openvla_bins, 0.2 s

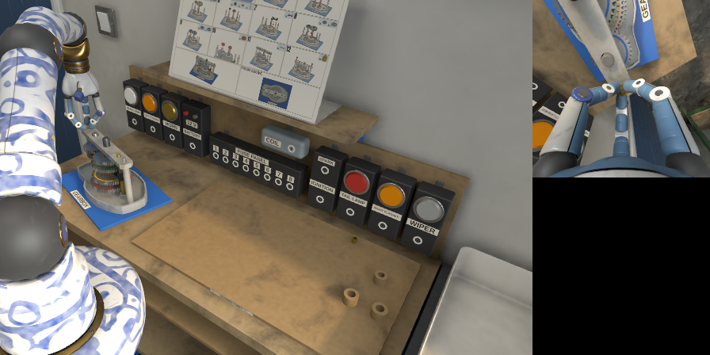R -486 -147 1122, -7 83 55, -98 -16 13, 8, tips 0 -10 146, 11 5 146, -11 7 146. Base. Camera 685, 7 -83 -55

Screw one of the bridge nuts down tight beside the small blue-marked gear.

128 128 128 123 196 173 0 128 128 128 128 128 128 128 128 128 128 128 128
